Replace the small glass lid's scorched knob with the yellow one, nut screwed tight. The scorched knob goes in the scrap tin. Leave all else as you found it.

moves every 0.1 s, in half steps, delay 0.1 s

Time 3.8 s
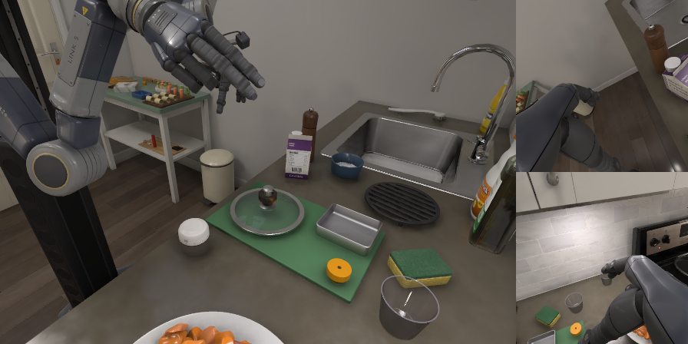C531 R494522350571570508528482406096t515488623i523606624m506606625r490540566l479539559e416561356 L482560442501600497457498410096t515512623i523394624m506394625r490460566l479461560e469485491

R475538581504468505500e472504454
R469546576506470509500e472502460
R462548572506472512500e472502464
R460550565505474514500e474502468
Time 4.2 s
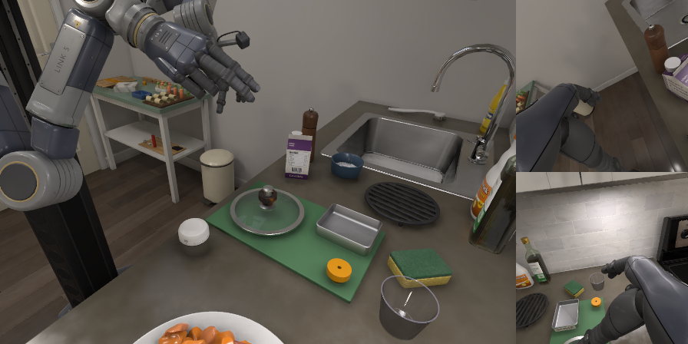C531 R487532371564572528552486416096t515488623i523606624m506606625r490540566l479539559e408563344 L482560442501600497457498410096t515512623i523394624m506394625r490460566l479461560e469485491

R460548555505478514500e477502473
R461542546505482514500e479502477
R465536537506484512500e483500483
R471528529504488511500e486500485
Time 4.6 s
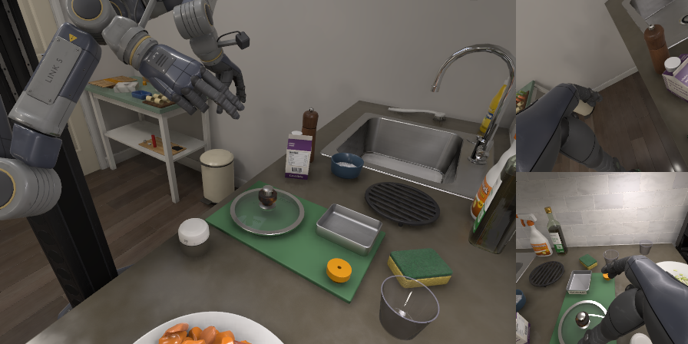C531 R479542383551576539565495424096t515488623i523606624m506606625r490540566l479539559e404563340 L482560442501600497457498410096t515512623i523394624m506394625r490460566l479461560e469485491

R479520519504492508500e493498490
R486508509502496504500
R492502504
hold
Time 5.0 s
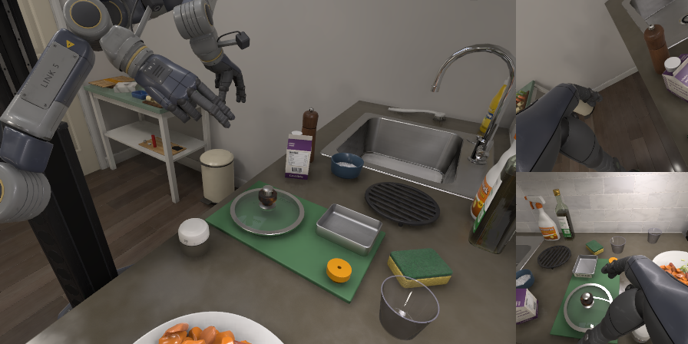C531 R475546386546577544569500428096t515488623i523606624m506606625r490540566l479539559e402563338 L482560442501600497457498410096t515512623i523394624m506394625r490460566l479461560e469485491

hold
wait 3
R496498499
hold
hold
